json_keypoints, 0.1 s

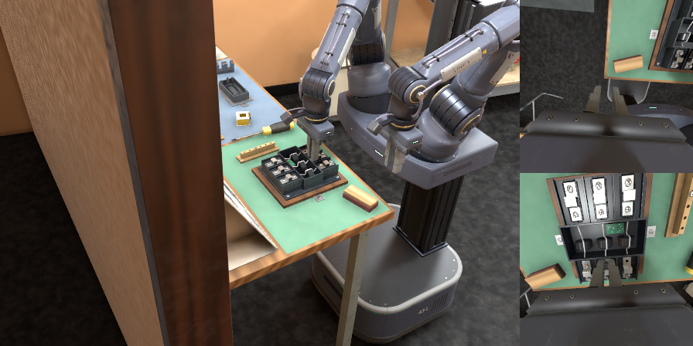R 417 57 929, 0 0 -100, 1 -100 0, 8. L 341 289 1027, 0 0 -100, -1 -100 0, 20. Base. Camera 1146 1092 1915, -36 -67 -64, -88 48 0
{"right": {"points": [417.4, 56.8, 1049.0, 417.2, 70.6, 929.0, 417.4, 43.0, 929.0]}, "left": {"points": [340.7, 289.7, 1146.8, 340.4, 269.3, 1026.8, 340.7, 309.3, 1026.7]}, "base": [0.0, 0.0, 0.000]}

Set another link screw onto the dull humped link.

{"right": {"points": [417.1, 56.7, 1047.3, 417.1, 66.8, 927.3, 417.3, 46.8, 927.3]}, "left": {"points": [340.8, 289.6, 1146.7, 340.6, 269.2, 1026.8, 340.8, 309.3, 1026.7]}}
